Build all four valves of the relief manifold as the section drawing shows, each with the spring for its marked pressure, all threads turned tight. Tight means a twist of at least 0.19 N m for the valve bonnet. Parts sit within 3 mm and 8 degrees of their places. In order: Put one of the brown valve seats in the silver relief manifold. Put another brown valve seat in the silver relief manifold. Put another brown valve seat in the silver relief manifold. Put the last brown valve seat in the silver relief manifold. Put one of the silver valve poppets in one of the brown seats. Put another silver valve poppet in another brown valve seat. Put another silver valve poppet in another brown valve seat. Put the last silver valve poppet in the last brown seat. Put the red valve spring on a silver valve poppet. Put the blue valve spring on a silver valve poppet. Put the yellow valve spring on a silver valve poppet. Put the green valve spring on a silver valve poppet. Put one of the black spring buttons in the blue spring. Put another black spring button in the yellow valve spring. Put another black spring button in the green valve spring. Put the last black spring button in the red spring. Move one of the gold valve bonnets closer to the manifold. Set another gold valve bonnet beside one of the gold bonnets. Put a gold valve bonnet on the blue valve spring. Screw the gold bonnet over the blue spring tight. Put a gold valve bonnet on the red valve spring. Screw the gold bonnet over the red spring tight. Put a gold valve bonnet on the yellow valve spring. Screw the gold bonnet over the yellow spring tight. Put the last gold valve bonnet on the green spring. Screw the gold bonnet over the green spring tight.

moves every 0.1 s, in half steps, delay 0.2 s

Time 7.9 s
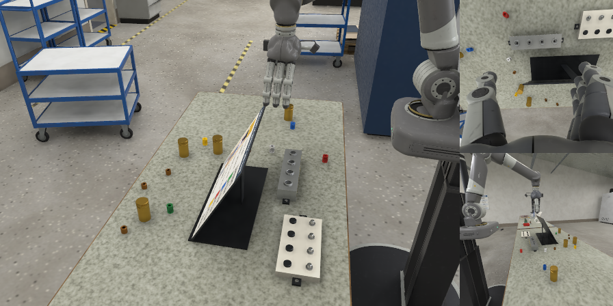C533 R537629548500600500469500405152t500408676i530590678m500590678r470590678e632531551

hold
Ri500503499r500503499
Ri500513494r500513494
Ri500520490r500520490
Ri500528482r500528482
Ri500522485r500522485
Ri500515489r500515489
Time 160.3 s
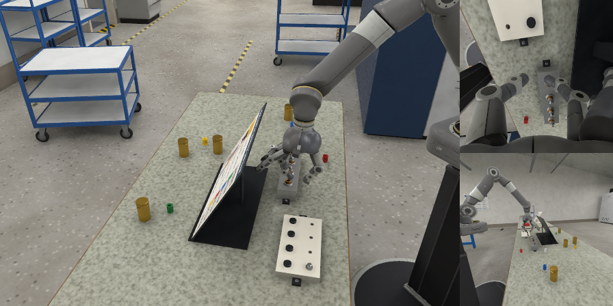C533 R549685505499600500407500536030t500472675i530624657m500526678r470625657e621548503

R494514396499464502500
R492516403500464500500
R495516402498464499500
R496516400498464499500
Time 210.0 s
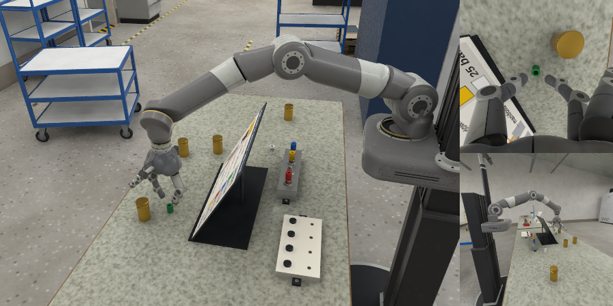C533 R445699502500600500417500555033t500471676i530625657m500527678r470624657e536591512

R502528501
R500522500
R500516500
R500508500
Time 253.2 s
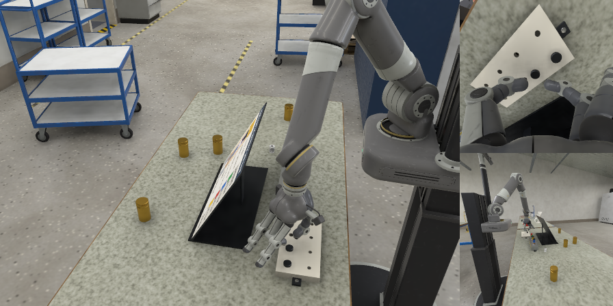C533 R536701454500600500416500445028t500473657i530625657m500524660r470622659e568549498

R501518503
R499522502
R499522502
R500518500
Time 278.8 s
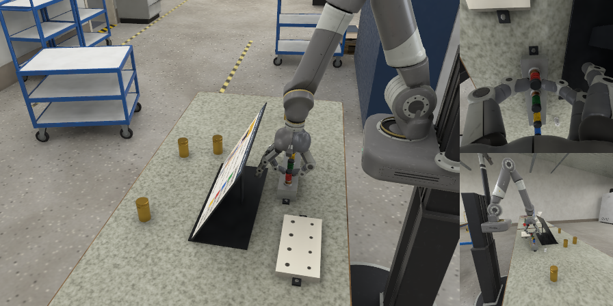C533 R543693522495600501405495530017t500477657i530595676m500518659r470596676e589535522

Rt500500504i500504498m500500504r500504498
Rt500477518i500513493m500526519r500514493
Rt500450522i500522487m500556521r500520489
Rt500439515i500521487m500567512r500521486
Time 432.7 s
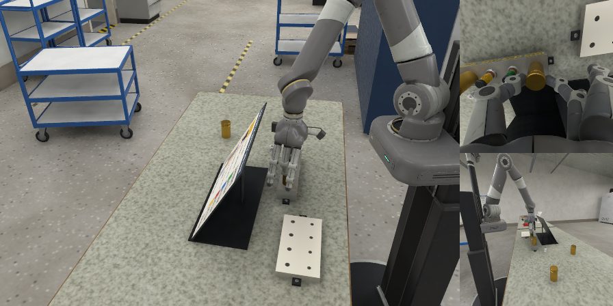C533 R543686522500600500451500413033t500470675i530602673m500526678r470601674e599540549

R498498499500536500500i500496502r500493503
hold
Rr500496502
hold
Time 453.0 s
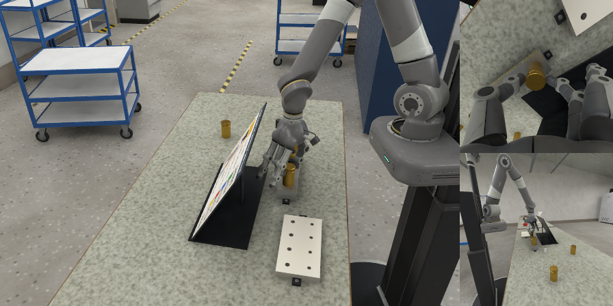C533 R543687522500600500427500431041t500466676i530603673m500530678r470602674e598539546

R500500500500406500500i500511493r500514490
R500500500500406500500i500514490r500515489
R502500501500406500500i500507494r500510492e501516538
R503500499500414500500i500507494r500506495
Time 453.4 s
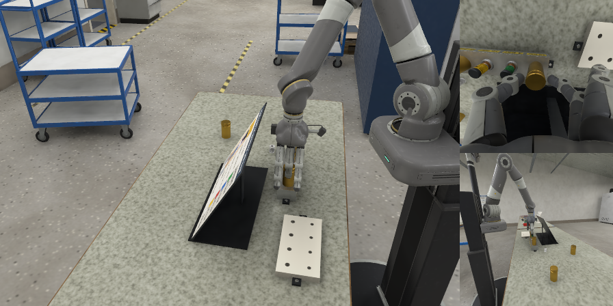C533 R543687522500600500490500400046t500464676i530611668m500533678r470613666e599542553

R500500500500448500500i500508493r500503497
Rr500502498
hold
R500500500500500500500
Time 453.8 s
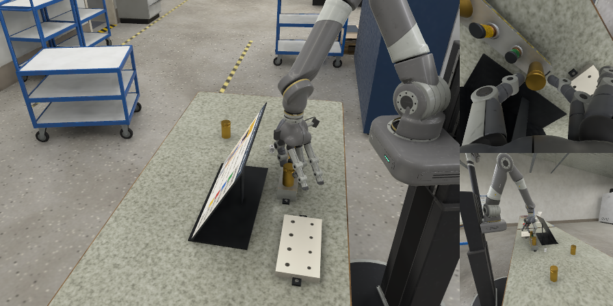C533 R544686522500600500548500412046t500464676i530620661m500533678r470623658e599544560

hold
hold
Rt500505500m500495500
hold
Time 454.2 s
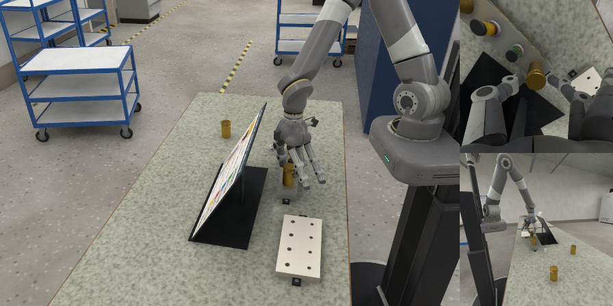C533 R543686522500600500549500413046t500464676i530624657m500533678r470624657e599545560

Rt500505500m500495500
Rt500505500m500495500
Rt500501500m500495500
Rt500503499m500496499
Rt500508497i500495504m500489496r500496504
Rt500513496i500493506m500481493r500493506
R500500500500508500500t500514496i500493506m500480493r500493506
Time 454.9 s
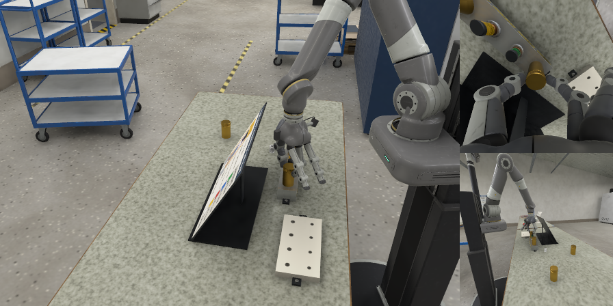C533 R543686522500600500549500413036t500468676i530624657m500528679r470624657e599544560

R501500498500542500500t500514496i500492506m500480493r500492506
R501500498500576500500i500492506m500480493r500492506
R501500498500592500500t500514496i500492506r500492506
R500500500500596500500i500492505r500492505e500488468
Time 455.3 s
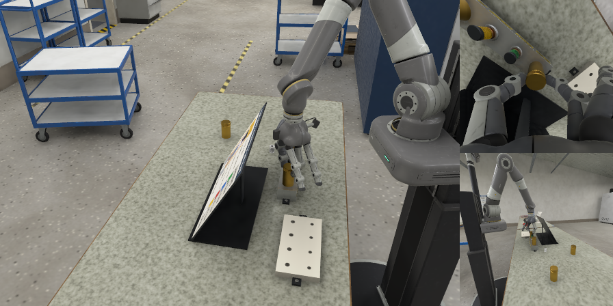C533 R543687522500600500536500407034t500469676i530617663m500526678r470617663e598544558

R500500500500594500500i500492505r500492505
R500500500500594500500i500492505r500492505
R500500500500594500500i500492505r500492505
R500500500500588500500e499490474
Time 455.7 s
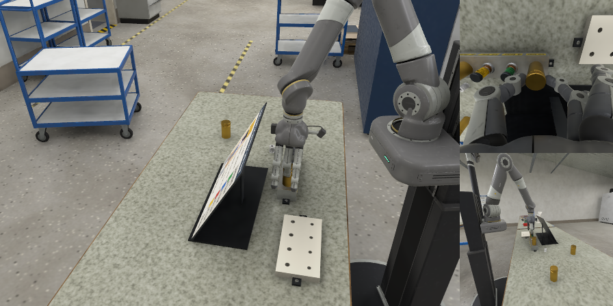C533 R543687522500600500465500406033t500470676i530607670m500526678r470607670e598541551

R500500500500554500500
hold
hold
R501500498500500500500
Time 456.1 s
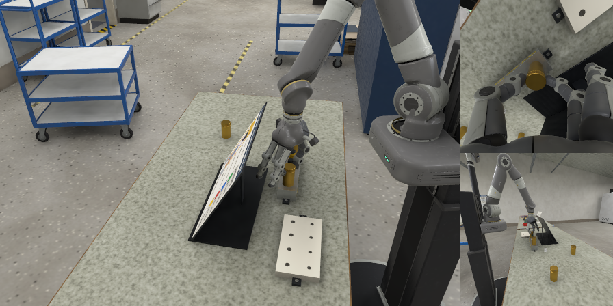C533 R543687523500600500419500441033t500470676i530600675m500526678r470600674e598539545

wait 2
Rt500511497m500485495
R501500498500498500500t500504499m500495499
Rt500499500m500501500
R500500500500490500500t500498500m500502500
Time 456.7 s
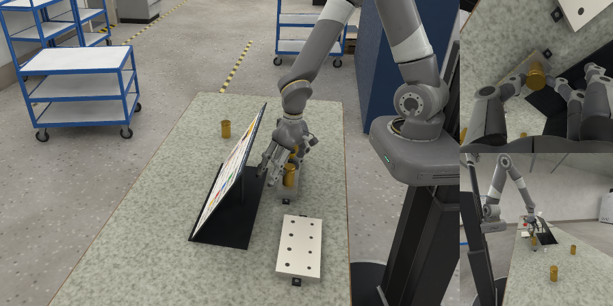C533 R543687523500600500418500443034t500469676i530599675m500526678r470600675e598539545

R501500498500458500500t500497500m500503500
R501500498500424500500t500496500m500503500
R500500500500410500500t500496500m500503500e501512533
R500500500500408500500t500498500i500507496m500503500r500507496
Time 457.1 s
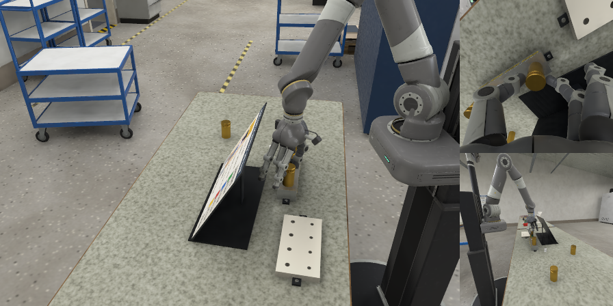C533 R543687522500600500427500432039t500467676i530599675m500529678r470600675e598539546

R499500502500408500500i500514491r500514491
R500500500500408500500i500514491m500502500r500519487
R502500501500408500500i500514490r500517488e500516535
R502500501500416500500i500513490r500512490
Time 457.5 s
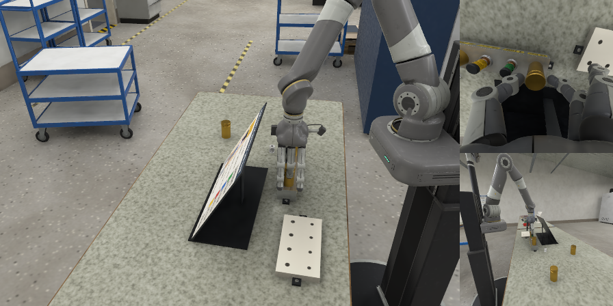C533 R543687522500600500498500400045t500464676i530607670m500532678r470608670e599542553

R500500500500450500500i500511491r500507494
R500500500502484501500
Rr500505496
R501500498500500500500
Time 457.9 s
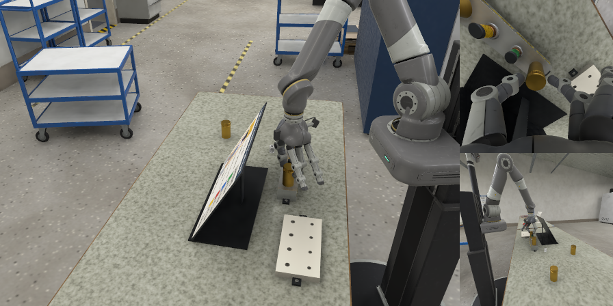C533 R544687522500600500545500411046t500464676i530621660m500533678r470620661e599544560

Ri500501499
hold
Rt500504500m500496500
Rt500505500m500495500
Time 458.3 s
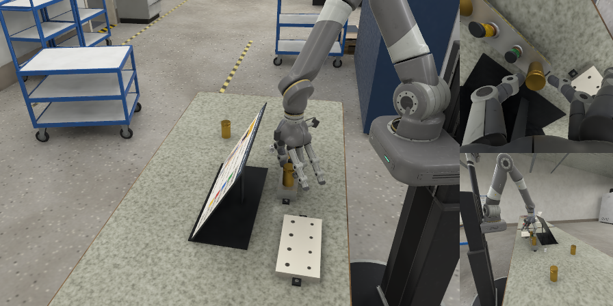C533 R544687522500600500547500412046t500464676i530624657m500533678r470625657e599544559

Rm500495500
Rt500505500m500495500
Rt500499500m500495500
Rm500495500
Rt500504499i500499501m500496499r500499501
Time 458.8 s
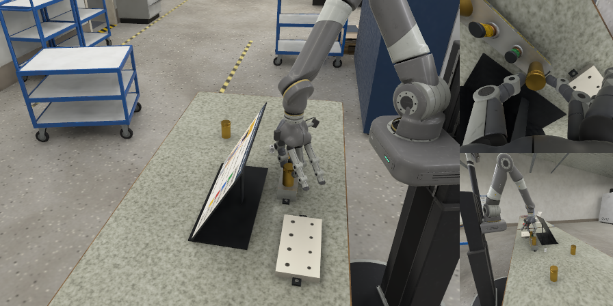C533 R544687522500600500547500411037t500468676i530625657m500528678r470625657e599544559

Rt500510497i500495505m500489496r500496504
Rt500516496i500493506m500482493r500493506
Ri500493506m500481493r500492507
R500498500500508500500t500515496i500492506m500481493r500490508
R500498500500540500500i500492506r500492506
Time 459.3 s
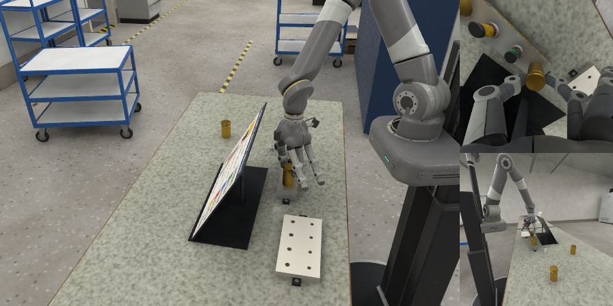C533 R544687522500600500547500411033t500469676i530620661m500526678r470619662e599544559

R498498499500576500500i500492506m500480493r500493505
R498498499500592500500i500492505e500488472
R500498500500592500500i500492505r500497502
R500498500500592500500i500493504r500497502
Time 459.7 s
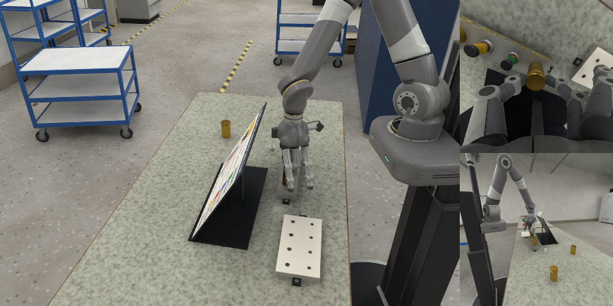C533 R543687522500600500517500402033t500469676i530612667m500526678r470611668e598543556

R500498500500594500500i500492504
R500498500500594500500
R499498502500586500500i500494503
R500498500500552500500i500494503
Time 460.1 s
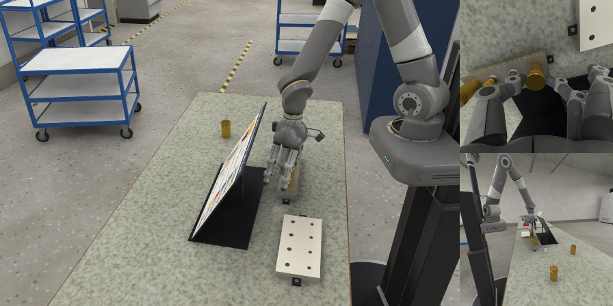C533 R543687522500600500440500420033t500470676i530602673m500526678r470607671e598540549

R500498500
R500498500500502500500
hold
hold
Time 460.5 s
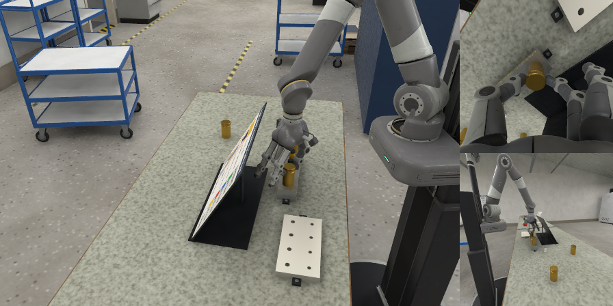C533 R543687522500600500417500444033t500469676i530595676m500526678r470607671e598539545

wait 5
Rt500507498m500490497
R500496500500498500500t500501500m500499500
Rt500498500m500501500
R500498500500492500500t500497500m500502500
R500500500500460500500t500496500m500503500e500504519
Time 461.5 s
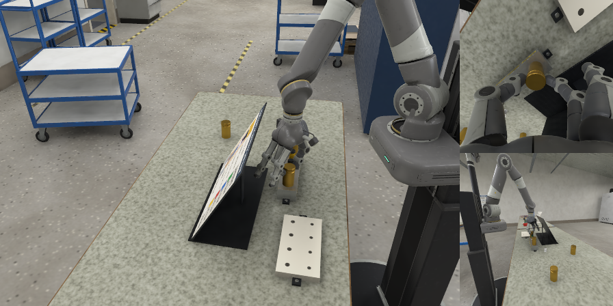C533 R543687522500600500418500443035t500469676i530595676m500527678r470607671e598539545

R501500498500426500500t500496500i500508496m500506500r500505497
R500500500500412500500t500496500i500517491r500510493
R500500500500410500500t500499500i500523486r500512490
R502500501500410500500i500519487e500514535
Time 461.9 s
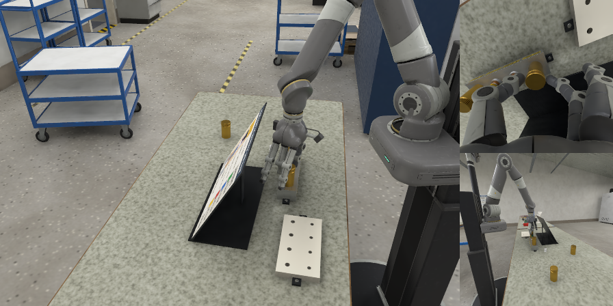C533 R543686522500600500439500421042t500465676i530596676m500530678r470608670e598539548

R503500499500410500500r500509492
R502500501500412500500i500508493
R500500500500418500500
R500500500500450500500i500504497r500507494
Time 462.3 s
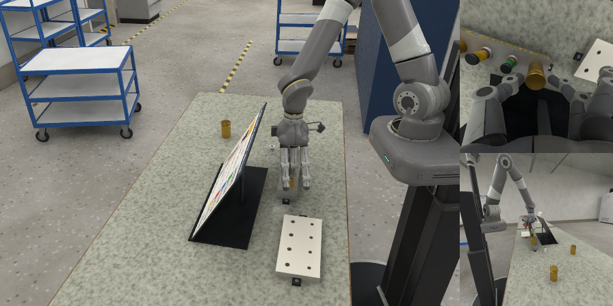C533 R544686522500600500513500401047t500464676i530620661m500534678r470616665e599542555

R500500500500484500500r500507494
Ri500501499r500507494
Rr500505496
Rr500504496
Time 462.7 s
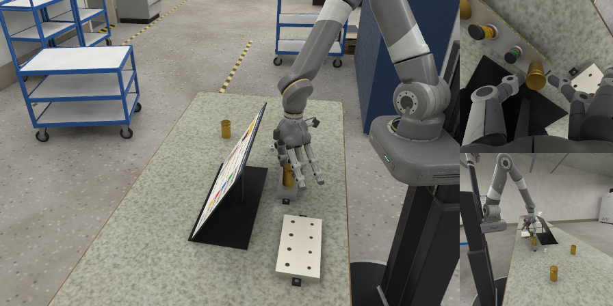C533 R544686522500600500543500410047t500464676i530625657m500534678r470620661e599544559

Rr500502498
Rr500501499
R500502500
hold
hold
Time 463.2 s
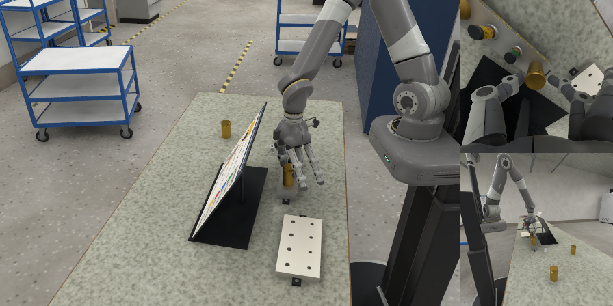C533 R544686522500600500543500410047t500464676i530624657m500534678r470625657e599544559

hold
Rt500506500m500494500
hold
hold
Rt500501500m500494500
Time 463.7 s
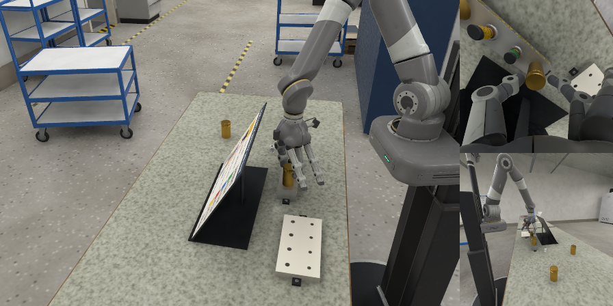C533 R544687522500600500543500410043t500466676i530624657m500532678r470625657e598544559

Rm500494500
Rt500504499m500496499
Rt500509497i500495504m500489496r500495504
Rt500515496i500493506m500482493r500493506
R500500500500520500500t500516495i500492506m500480492r500493506e500498496
R500498500502558501500i500492506m500480493r500492506
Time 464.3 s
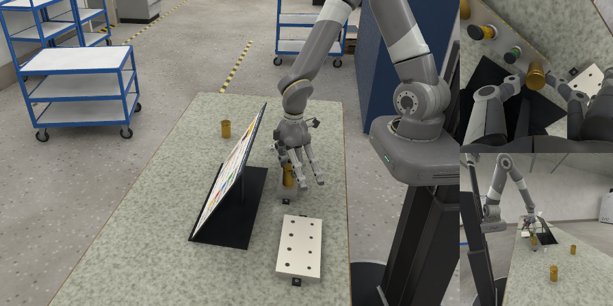C533 R544687522500600500543500410036t500468676i530624657m500527678r470624658e598544559

R500498500502584501500i500492506r500492506
R498498499500592500500i500492505m500479493r500492506e500488472
R500498500500590500500i500492505r500492505
R500498500500590500500i500492505r500492505
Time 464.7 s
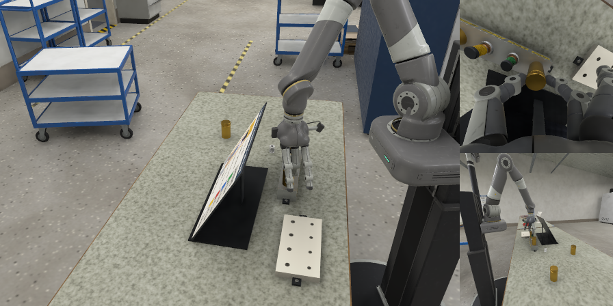C533 R543687522500600501506501400034t500469676i530614665m500526678r470614665e598542555

R498498499500590500500t500514496i500492505r500492505
R499498502500590500500i500492504r500492505
R499498502500570500500i500492504r500493504
R500498500500532500500i500492504r500496502
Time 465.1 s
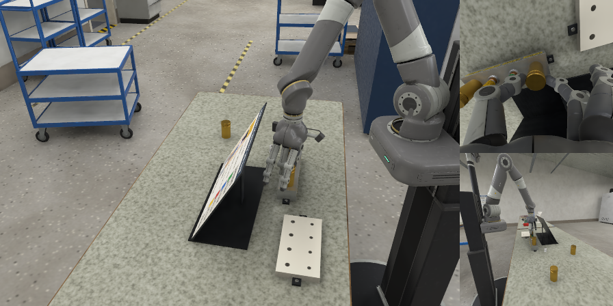C533 R543687522500600500440500420034t500469676i530605671m500526678r470605671e598540548

hold
Rr500499500
hold
Rr500498501
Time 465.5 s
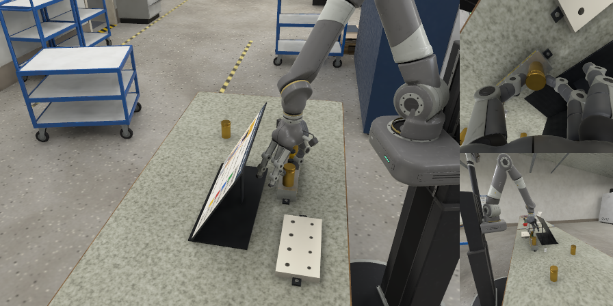C533 R543687523500600500418500443034t500469676i530596676m500526678r470599675e598539545

Rr500497501
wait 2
Rt500507498m500489497
Rt500499500m500499500r500502499
Rt500498500m500501500
R500498500500492500500t500497500m500503500
R500498500500460500500t500497500m500503500r500501500
R501500498500428500500t500496500i500509496m500506500r500508496e502508529
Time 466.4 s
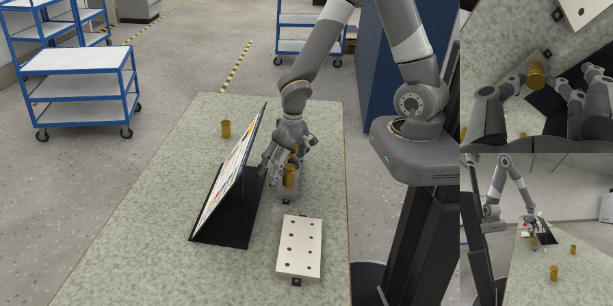C533 R543687522500600500418500442038t500467676i530594676m500528679r470596675e598539545

R502500501500416500500t500498500i500517491m500504500r500517490
R502500501500414500500i500520488r500519489
R501500498500414500500i500516490r500518488
R501500498500414500500i500515489r500512491
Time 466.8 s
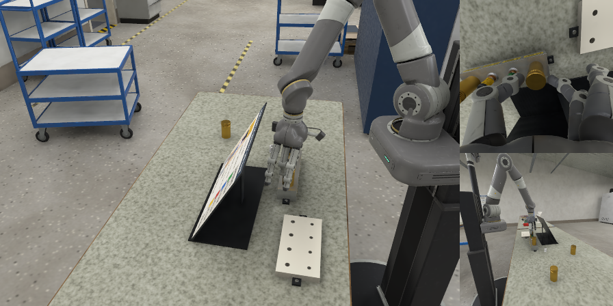C533 R543686523500600500460500408046t500464676i530605671m500533679r470607670e598540550

R500500500500414500500r500507494e500516535
R502500501500420500500i500507494r500505496
R501500503500452500500
R500500500500484500500
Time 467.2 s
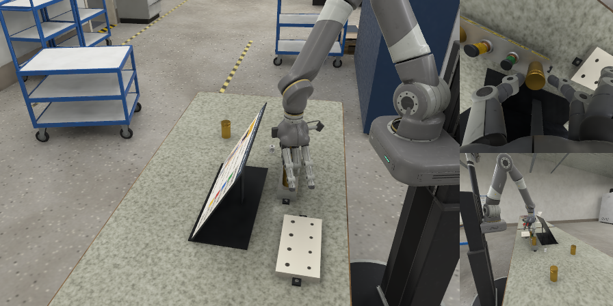C533 R544686522500600500525500403046t500464676i530622659m500533678r470622659e599543557

hold
Rr500502498
Rt500504500m500495500r500502498
Rt500505500m500494500
Rt500505500
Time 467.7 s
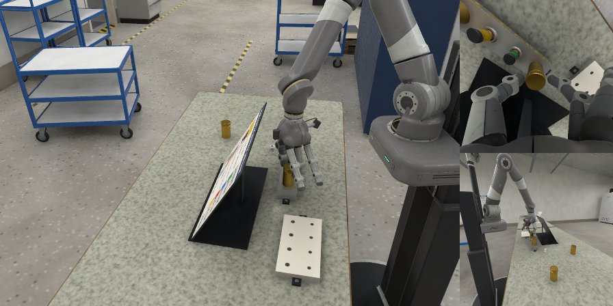C533 R544687522500600500539500408046t500464676i530624657m500533678r470623659e599544559

Rt500505500m500494500
Rt500500499m500494500
Rt500503499m500495498r500502498
Rt500508498i500496504m500488496r500499500
Rt500514496i500493506m500481493r500496504
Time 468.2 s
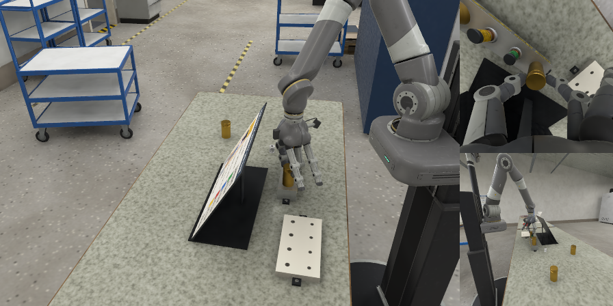C533 R544686522500600500539500408036t500468676i530624657m500527679r470622659e599544559

R500500500500506500500t500515496i500493506m500480493r500493506
R500500500500538500500i500492506m500479493r500493505
R498500499500572500500t500514496i500492506r500493505
R498500499500586500500i500492506m500479492r500493505
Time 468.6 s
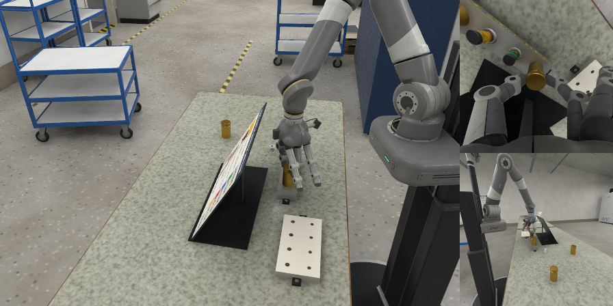C533 R544687522500600500533500406033t500469676i530618663m500526678r470617664e599544559

R498500499500588500500i500492505r500492505e498488471
R497500501500588500500i500492505
R499500502500586500500
R499500502500586500500i500493504r500496502
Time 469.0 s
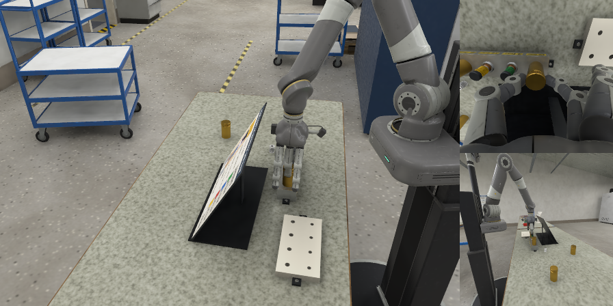C533 R543687522500600500468500405033t500470676i530608670m500526678r470607670e598541552

R499500502500582500500i500494503m500479493r500496502
R499500502500550500500r500495502
Ri500496502r500495502
Ri500496502r500496502
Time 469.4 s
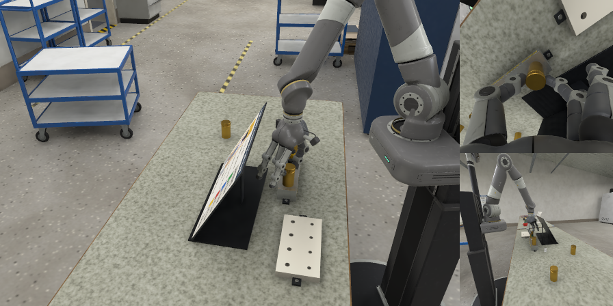C533 R543687522500600500419500441033t500470676i530601674m500526678r470602673e598539546

Ri500496502r500495502
Rt500511497i500498501m500484495r500497501
Rt500504499i500501499m500494498r500500499
Rt500499500i500502499m500501500r500503499
R500500500500498500500t500498500m500502500
R500500500500490500500t500497500m500503500
R500500500500454500500t500496500i500501500m500504500e499506521
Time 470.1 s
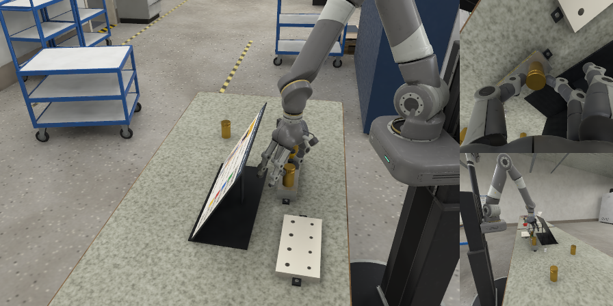C533 R543687522500600500418500443035t500469676i530597675m500527678r470597675e598539545

R501500498500418500500t500495500i500513493m500505500r500513493
R500500500500402500500i500516490r500516490
R501500498500398500500t500499500i500519487r500516490
R503500499500398500500i500515489r500513491e502518540
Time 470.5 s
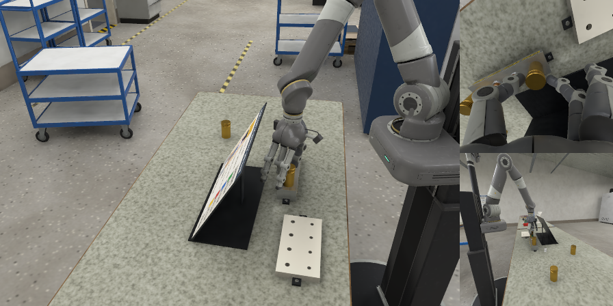C533 R543687522500600500442500419043t500465676i530601674m500531678r470601674e598540549

R502502501500400500500t500501500i500511492r500511491
R501502503500400500500r500507493
R500500500500406500500i500503498r500505496
R501500498500444500500r500503497
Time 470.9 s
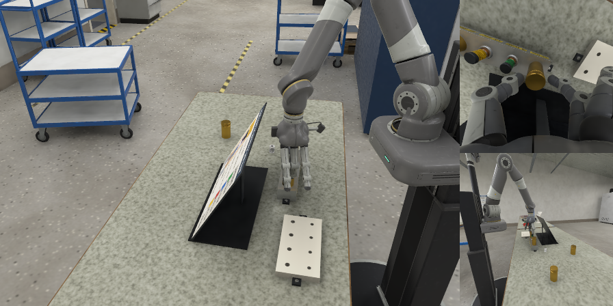C533 R544687522500600500517500401047t500464676i530622660m500533678r470620661e598543557

R500500500500482500500
Rr500505496
Ri500501499r500503497
Rt500504500m500495500r500506495
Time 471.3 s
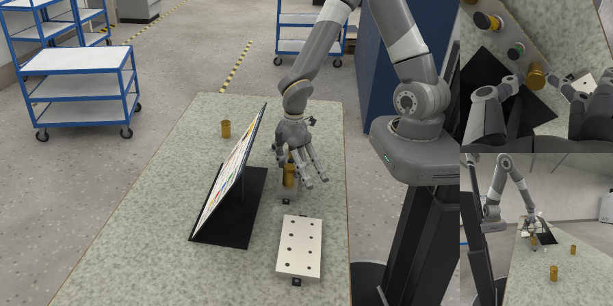C533 R544687522500600500559500419046t500464676i530624658m500533678r470619662e599545562

Rt500505500
Rt500505500m500494500
Rt500505500m500494500
Rt500501500m500494500
